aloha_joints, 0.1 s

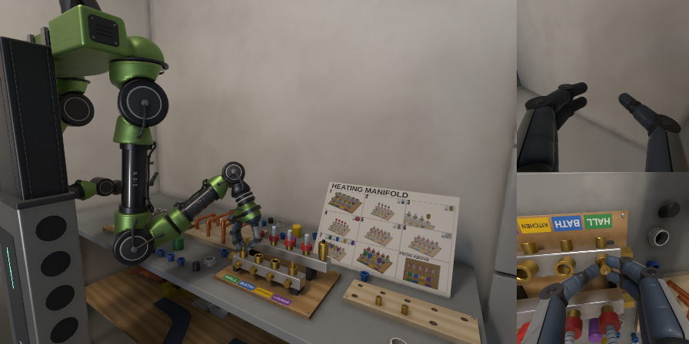R joints 28 -13 138 -30 -105 -133, 305 -386 98, -1 11 -99, -3 99 11, 7, tips 0 -13 144, 12 12 146, -12 11 146. L joints 0 -50 142 1 -15 -1, 393 221 285, 88 0 47, 47 0 -88, 44, tips 0 31 145, 12 -30 147, -12 -30 147. Torso joints 645. Base. Camera -349 -887 481, 81 56 -17, 57 -82 0
[0.005, -0.865, 2.481, 0.024, -0.258, -0.024, 0.35, 0.000, 0.031, 0.145, 0.012, -0.030, 0.147, -0.012, -0.030, 0.147, 0.483, -0.226, 2.404, -0.531, -1.829, -2.316, 0.06, 0.000, -0.013, 0.144, 0.012, 0.012, 0.146, -0.012, 0.011, 0.146, 0.645, 0.000, 0.000, 0.000]

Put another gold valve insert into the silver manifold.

[0.006, -0.865, 2.481, 0.025, -0.258, -0.026, 0.35, 0.000, 0.032, 0.145, 0.012, -0.030, 0.147, -0.012, -0.030, 0.147, 0.495, -0.182, 2.439, -0.539, -1.892, -2.368, 0.08, 0.000, -0.014, 0.143, 0.012, 0.014, 0.145, -0.012, 0.013, 0.145, 0.645, 0.000, 0.000, 0.000]
